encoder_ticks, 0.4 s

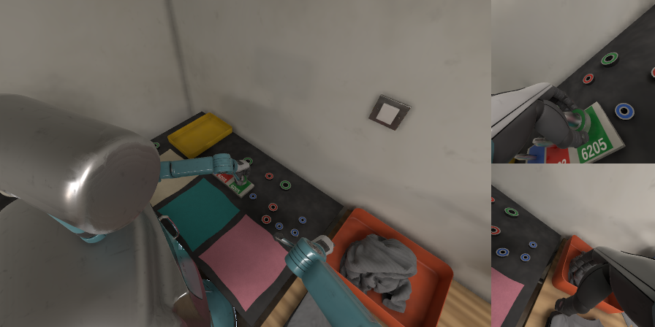R joints 101 43 -119 120 -140 64 -84, 470 -170 177, 0 0 -100, 100 0 0, 60, tips 15 9 124, 21 84 125, 4 84 125. L joints 20 32 -30 102 6 -76 54, 493 277 56, 0 0 -100, -93 -36 0, 44, tips 15 -16 124, 21 -75 126, 4 -76 125. Torso joints 378. Base. Camera 156 -252 903, 36 54 -76, 84 -55 1
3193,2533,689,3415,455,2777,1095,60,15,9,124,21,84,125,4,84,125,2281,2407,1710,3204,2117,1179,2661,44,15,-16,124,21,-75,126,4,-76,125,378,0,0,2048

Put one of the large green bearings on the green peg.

3193,2533,689,3416,455,2778,1095,60,15,9,124,21,84,125,4,84,125,2275,2401,1707,3185,2109,1200,2663,29,17,-39,119,21,-60,123,5,-68,123,378,0,0,2048
